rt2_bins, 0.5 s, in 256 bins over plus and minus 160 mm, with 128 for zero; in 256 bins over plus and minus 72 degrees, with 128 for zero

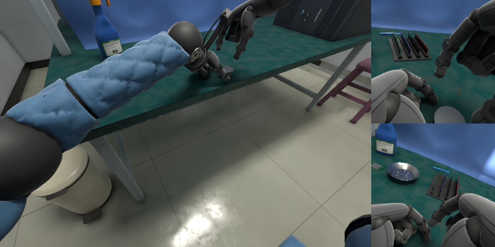R 647 -367 81, -3 29 -96, 100 -7 -5, 36, tips 17 11 124, 27 84 125, 6 43 73, -13 40 66. L 653 -347 12, -17 -71 -69, -99 14 10, 44, tips 17 -4 123, 27 -85 125, 6 -44 70, -13 -42 62. Camera 314 -40 243, 60 -33 -73, -48 -88 0

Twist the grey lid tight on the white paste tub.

0 132 93 168 128 128 128 130 128 128 128 128 128 128 128 128 128 128 128 128 123 161 157 128 128 128 128 128 129 128 128 125 128 128 128 130 128 130 132
